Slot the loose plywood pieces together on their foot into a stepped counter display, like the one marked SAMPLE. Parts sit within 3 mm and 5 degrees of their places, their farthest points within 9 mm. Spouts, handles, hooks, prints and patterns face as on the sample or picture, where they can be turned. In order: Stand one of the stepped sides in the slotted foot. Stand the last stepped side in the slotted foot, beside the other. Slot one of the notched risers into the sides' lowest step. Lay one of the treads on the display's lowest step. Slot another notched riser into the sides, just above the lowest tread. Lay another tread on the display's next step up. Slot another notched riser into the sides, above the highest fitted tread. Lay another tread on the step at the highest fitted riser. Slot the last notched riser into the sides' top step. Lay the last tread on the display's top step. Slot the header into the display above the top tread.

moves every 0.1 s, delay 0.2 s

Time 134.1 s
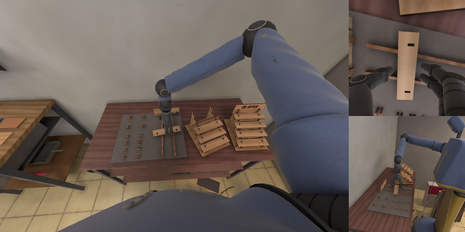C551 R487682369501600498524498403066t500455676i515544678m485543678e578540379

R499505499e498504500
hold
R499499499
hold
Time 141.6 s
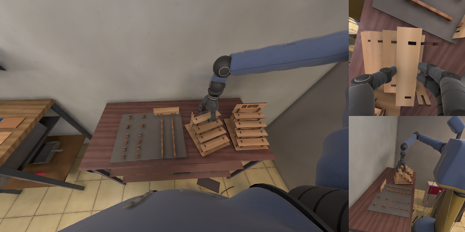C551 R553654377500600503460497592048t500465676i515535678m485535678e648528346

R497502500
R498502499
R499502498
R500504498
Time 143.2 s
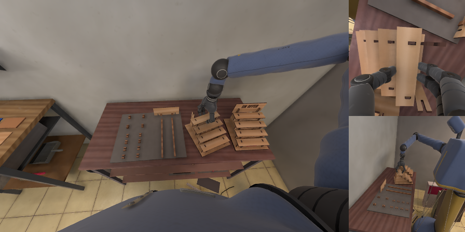C551 R552658377500600503461497592051t500463677i515536678m485536678e647531347

Rt500495500m500504500
Ri500503500
hold
hold
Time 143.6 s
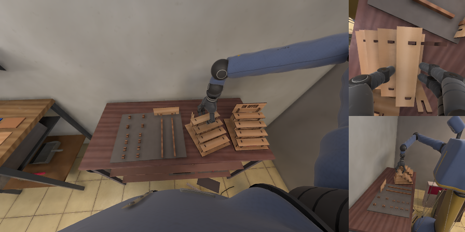C551 R552658377500600503461497592060t500458676i515541678m485541678e647531347

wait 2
R499492499t500508500i500491500m500492500
R498485499t500512500i500488500m500488500e501490497
R496474500t500512500i500488500m500488500
R490466502500501500500t500512500i500488500m500488500
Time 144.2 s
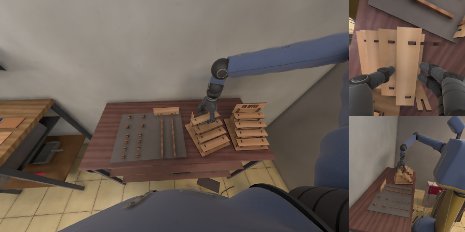C551 R552656377500600503461497592050t500463677i515535678m485535678e647528347

R478466508500503500500t500512500i500488500m500488500
R465472514500504500500t500503499i500497499m500497499
R455482519500505500500t500502500i500497500m500497500e464488525
R451490522500505500500t500502499i500498499m500498499e458492528
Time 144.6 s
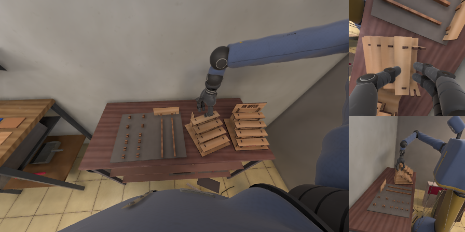C551 R544643381500600504464496593024t500476676i515523678m485523678e641521350

R450496522501505500500t500508498i500493498m500493498e458497527
R450500521501506501500t500500501i500499500m500499500e456503526
R450502520501506501500t500503499i500497499m500497499e458505524
R450503520502506501500t500499501i500500501m500501501e456507523
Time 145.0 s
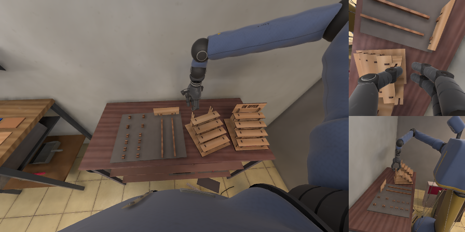C551 R526641389500600504471496596017t500480675i515519677m485519677e627519359

R450505521502506501500t500503499i500498500m500499500e455508521
R450505521501506501500t500507498i500495499m500495499
R451507521501505500500t500501500i500500501m500500501
R451510521502505500500t500504499i500497499m500497499e454512516
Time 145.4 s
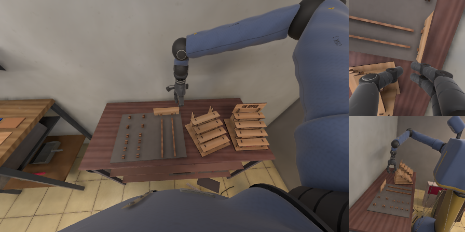C551 R502643399500600505481496598014t500482675i515518677m485518677e601521371

R452515520502505501500t500495502i500503501m500503501e455514514
R455520519502506501500
R464525515
R473529510501503501500
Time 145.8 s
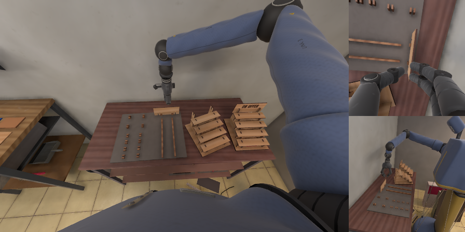C551 R485649407500600505487495599013t500482675i515517677m485518677e586524376

R486525506
R495517502e494511502
R499507499e497505501
R499501498501500500500
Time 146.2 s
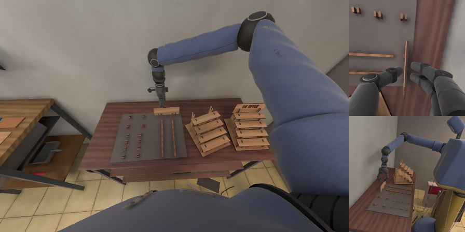C551 R475660411499600506491494599018t500479676i515519678m485519678e573534379

hold
hold
hold
R500499499
hold
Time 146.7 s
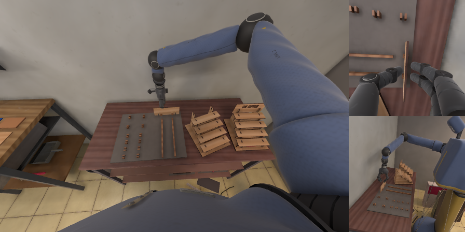C551 R475661411499600506491493599018t500479676i515519678m485519678e573535379

hold
hold
R504501499
R509505500
R516511500
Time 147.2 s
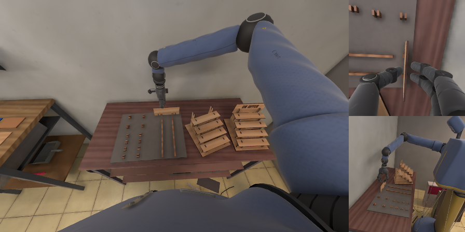C551 R475661411499600507491493599018t500479676i515519678m485519678e573535379

R518517500
R513524500
R505528500e500517501
R500524499
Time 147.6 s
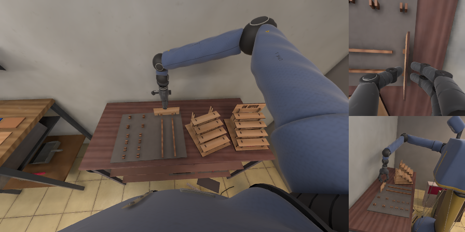C551 R482668412499600506491494599018t500479676i515519678m485519678e579540379

R498515499
R499505499
hold
hold
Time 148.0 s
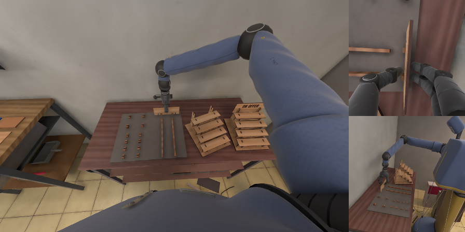C551 R483675412499600506491494599018t500479676i515519678m485519678e577543379

hold
Rt500504500i500497500m500497500
R498500499i500496500m500496500
R499501499t500504500i500496500
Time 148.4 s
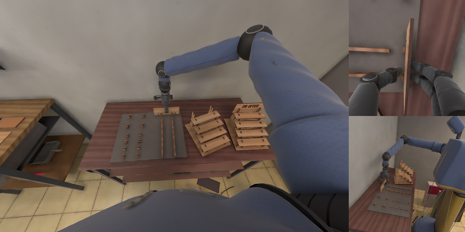C551 R483676412499600506491493599018t500479676i515519678m485519678e578543379

Rt500504500i500496500m500496500
Rt500504500i500496500m500496500
R499499499t500504500i500496500m500496500
Rt500504500i500495500m500496500
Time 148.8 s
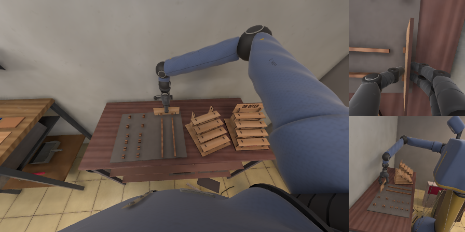C551 R483676412499600506491493599009t500484676i515515678m485516678e578544379

Rt500499500i500501500m500496500
Rt500508497i500494498m500494498
R499497499t500517491i500487494m500488494
R499492499t500525487i500482491m500483491
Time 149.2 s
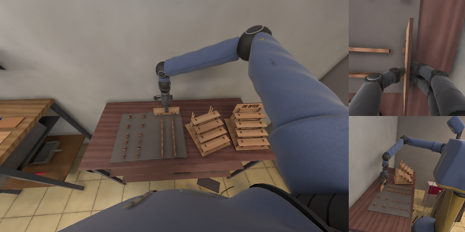C551 R483676412499600507491493599004t500486677i515512678m485512678e577544379

R499484499t500523488
R499473499i500482492m500483492
R500463499e504478498
R500453498500499500500e504471497
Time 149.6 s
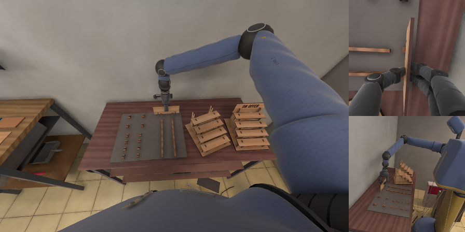C551 R483672412499600507491493599000t500488676i515511677m485511677e578542379

R500445498500497500500e507466495
R501442497500495500500e507467494
R503442498500493499500e510465492
R506446497499491499500e509469492
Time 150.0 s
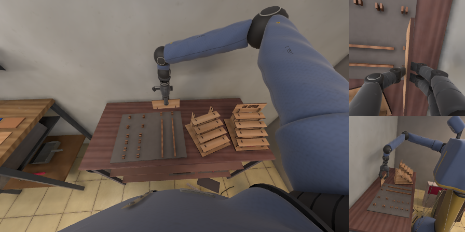C551 R483650412499600507488493599000t500488676i515511677m485511677e582527377

R508452496499488499500e512471491
R511461495500483500500e515474490
R513470493500478500500
R518482492499472500500
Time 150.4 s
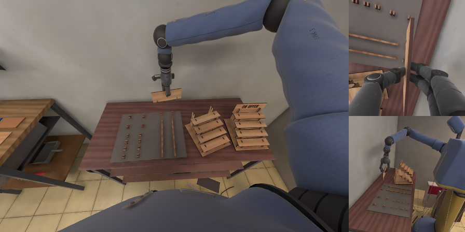C551 R486632411498600507473493596000t500488676i515511677m485511677e586516374

R521491491499467500500
R523497491500466500500e524492490
R523498490500465500500
R522497490500464499500
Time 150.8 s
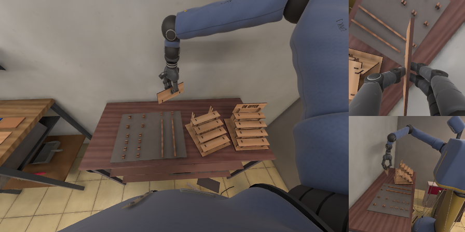C551 R495625408495600505436493576000t500488676i515511677m485511677e596509370

R522498490500465499500
R522497490500465500500e520494490
R523498490500465500500e521492489
R523498490500464500500e518492489
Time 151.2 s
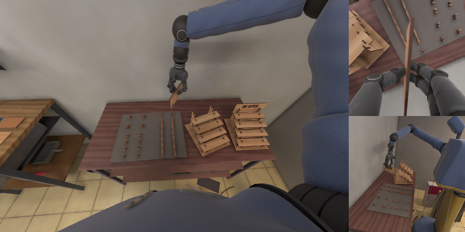C551 R504625404493600503406493535000t500488676i515511677m485511677e605505365

R522498490500464500500e517493489
R522498491499464500500e516494490
R522497491500465500500e514493490
R522497490500465499500e513492490
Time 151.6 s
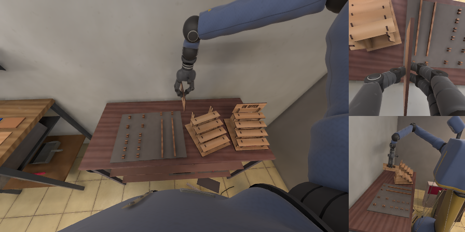C551 R514625401493600499402493483000t500488676i515511677m485511677e613501360

R523498490500465499500e512492490
R523497490500464500500e512493490
R522498490500464500500e511492490
R522497491500465499500e509491491
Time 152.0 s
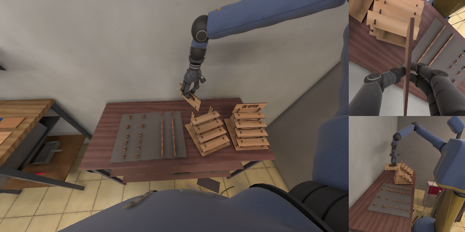C551 R525624397494600496423493436000t500488676i515511677m485511677e619497355

R522498490500465499500e508492491
R522498490500465500500e514501492
R522498490500464500500e518509493
R523498490500465499500
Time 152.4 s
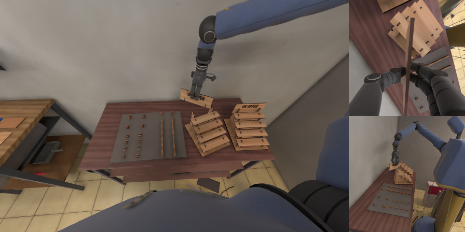C551 R536624393497600493471493404000t500488676i515511677m485511677e626493350

R522498490500465499500
R519498491500468499500
R516500492500473500500
R510503494500481500500
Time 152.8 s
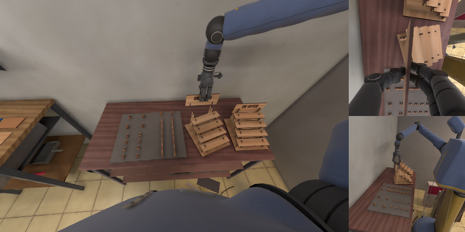C551 R544624390501600493516493401000t500488676i515511677m485511677e630494347

R505505496500490499500
R501505498500496499500e498501502
R499504499
R499502499
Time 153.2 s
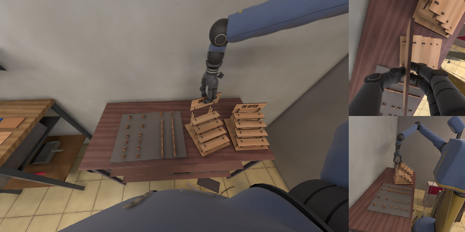C551 R549626388503600493538493408000t500488676i515511677m485511677e633493345

hold
hold
R499498498
hold
hold
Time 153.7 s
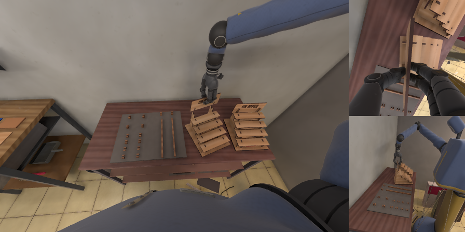C551 R549627388503600493539493408000t500488676i515511677m485511677e632493346

hold
hold
R499507499e504516505
R499515499500499500500e507527508
R500516499e506524507
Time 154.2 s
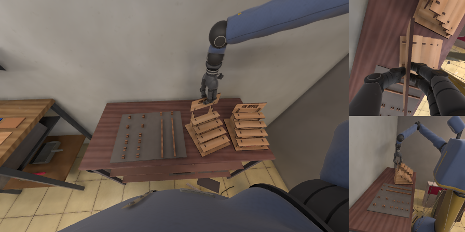C551 R549627388503600493539493408000t500488676i515511677m485511677e632493346

R500510499e502513504
R499507498e500507503
R498506498e500507503
R498506498
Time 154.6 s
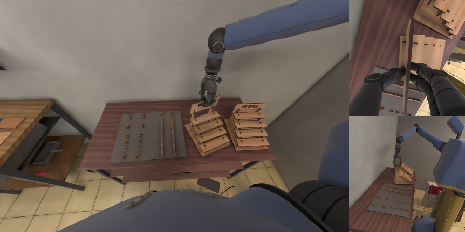C551 R549634388503600493540493409000t500488676i515511677m485511677e634501348

R499507499
R500508499
R500507499
R499504499
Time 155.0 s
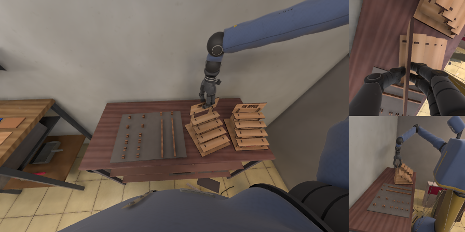C551 R549637388503600493540493408000t500488676i515511677m485511677e634503349

hold
hold
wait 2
R499501499
R500503499501500500500
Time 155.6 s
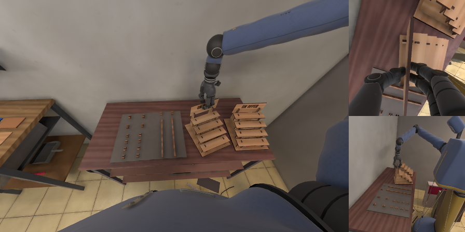C551 R549639388503600493540493408000t500488676i515511677m485511677e633504350

R500504499
R499504499
R499504499
R499505499
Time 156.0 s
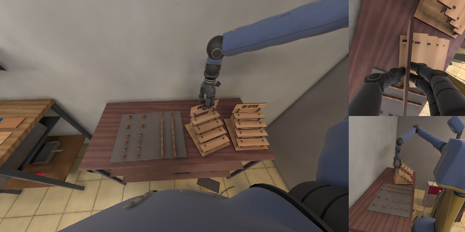C551 R549640388503600494540493408000t500488676i515511677m485511677e634505350

R499506499
R499506499
R499506499
R499508499
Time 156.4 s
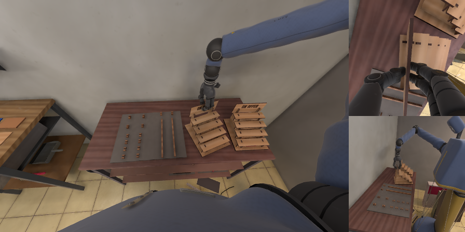C551 R549643388503600494540493408000t500488676i515511678m485511677e634507351

R499509499
R499508499
R499506499
R498504499
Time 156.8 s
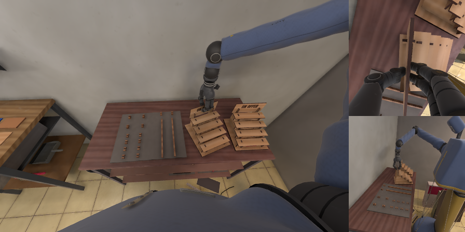C551 R549646388503600494540493408000t500488676i515511677m485511677e633509352

R498504499
R499503499
hold
hold
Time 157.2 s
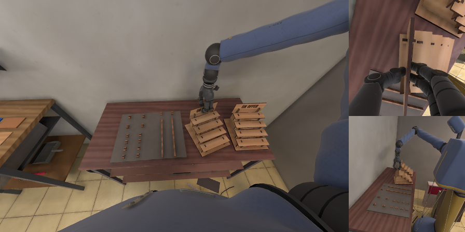C551 R549647389503600494540493408000t500489675i515511677m485511677e633510353

hold
R499502499t500511495i500490496m500491496
R499500499t500501500i500499500m500499500
Rt500499500i500501500m500501500
R500500499t500497500i500502500m500502500
Rt500496500i500503500m500503500
Rt500494500i500506500m500505500
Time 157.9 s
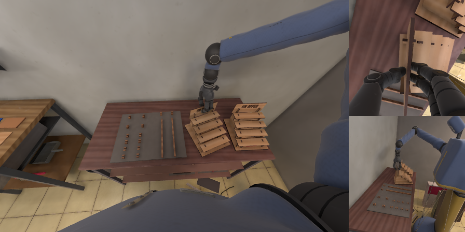C551 R549647388503600494540493408004t500487676i515513678m485513677e633510353

Rt500495500m500505500
hold
R498497498t500498500
Rt500499501m500501501
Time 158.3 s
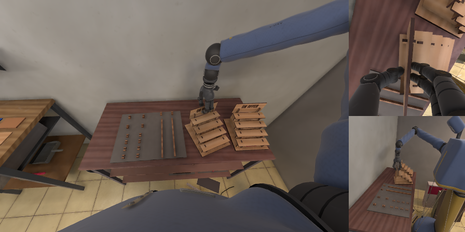C551 R549647388503600494540493408015t500481676i515518678m485518677e633510352

Rt500499501
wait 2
R502498500
R507496502e505498496
R514494505e510497492
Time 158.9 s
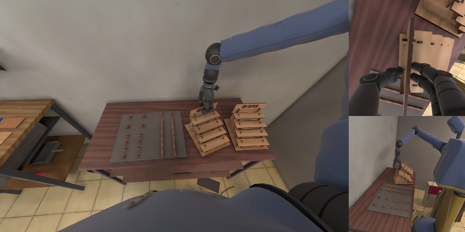C551 R549647388503600494540493408018t500479677i515519678m485519678e633510352

R519492507e513498490
R522492508e514500489
R521492508e513499490
R516494506
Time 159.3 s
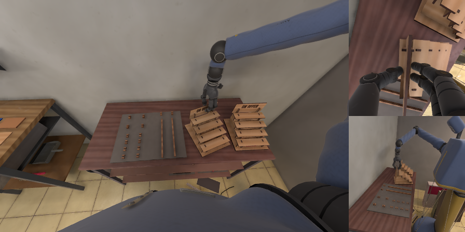C551 R556645391503600494540494408018t500479677i515519678m485519678e637508349

R509495504
R503498501
R500498499
hold
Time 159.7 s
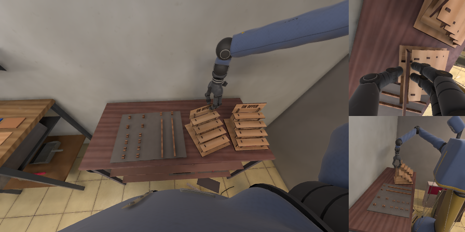C551 R562643394503600494540493408018t500479677i515519678m485519678e641508346

hold
Rt500505500i500496500m500495500
R499499499m500494500
Rt500505500i500495500m500494500
Rt500505500i500495500m500494500
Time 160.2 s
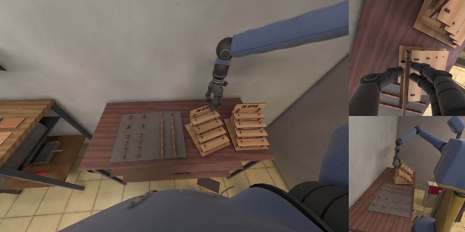C551 R562643394503600494540493408013t500481677i515518678m485517678e641508346

Rt500505500i500495500m500494500
Rt500505500i500495500m500494500
R499499499t500500499i500498500m500499499
Rt500510495i500494497m500492496
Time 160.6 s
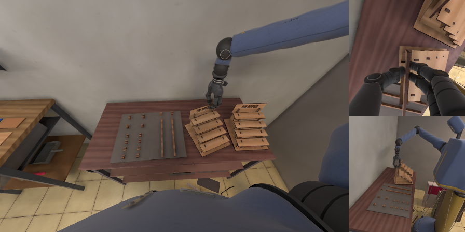C551 R562643394503600494540493408003t500486677i515512678m485512679e641508346

Rt500519491i500487494m500485493
Rt500526487i500482491m500479490
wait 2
Rt500523488
hold
R499499499
hold
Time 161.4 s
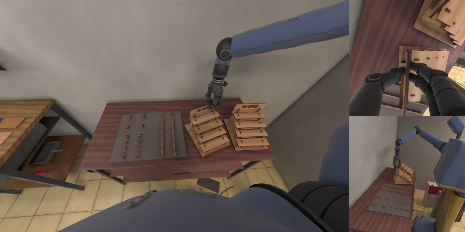C551 R562644394503600494540493408000t500488676i515511677m485511678e641508346

R499500499
R499501499
R498503499
R498504499
R499506498e505514501
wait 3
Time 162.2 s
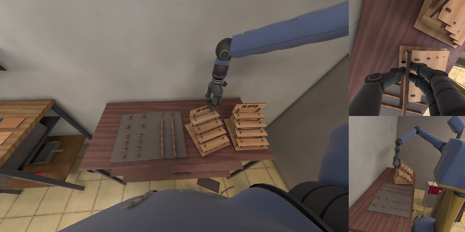C551 R562644394503600494540494408000t500489676i515511677m485511678e642510347

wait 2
R499502499t500512495i500491497m500489496
R499499499t500499500i500499500m500499500
R499499498t500499500i500501500m500501500
R499499498t500498500i500502500m500502500
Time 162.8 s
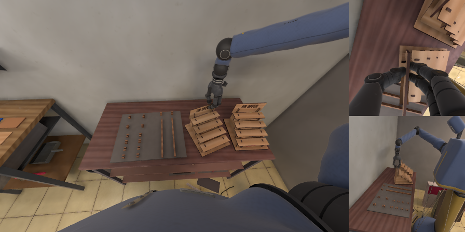C551 R562644394503600494540494408001t500488676i515512677m485511678e642510346

Rt500497500i500503500m500503500
Rt500492500i500508500m500509500
Rt500490500i500510500m500510499
Rt500493500i500507500m500507499
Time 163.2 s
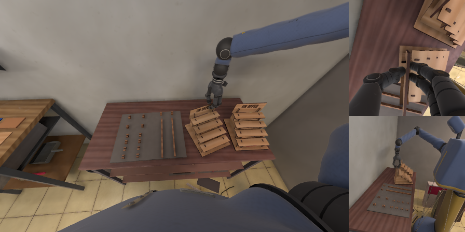C551 R562644394503600494540493408006t500485676i515514678m485514679e642510346

Rm500503500
R499495499
R499490499
R499479499
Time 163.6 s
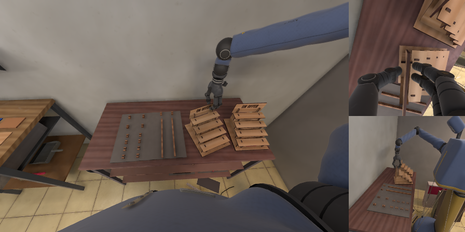C551 R562643394503600494540493408024t500476676i515522678m485522678e642510346

R499466499
R499455496e503479488
R499449490e505475484
R499451484e509477481
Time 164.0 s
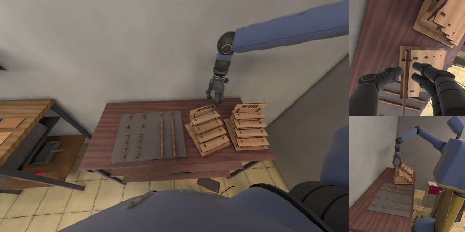C551 R562636394503600494540494408024t500476676i515523678m485522678e643506343

R500457478e510482481
R500467479e509487484
R500478484
R499488491
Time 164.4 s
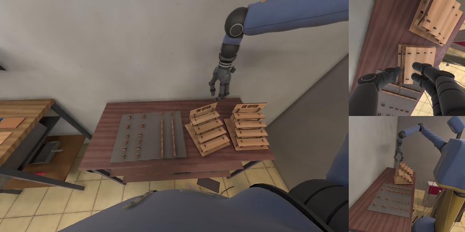C551 R562616388503600495540494408024t500476676i515523678m485522678e647496335

hold
hold
hold
hold
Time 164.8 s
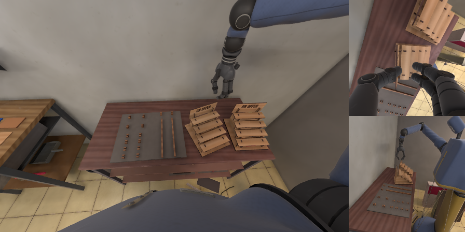C551 R563610384503600495540494408024t500476676i515523678m485522678e648493333

hold
hold
hold
hold
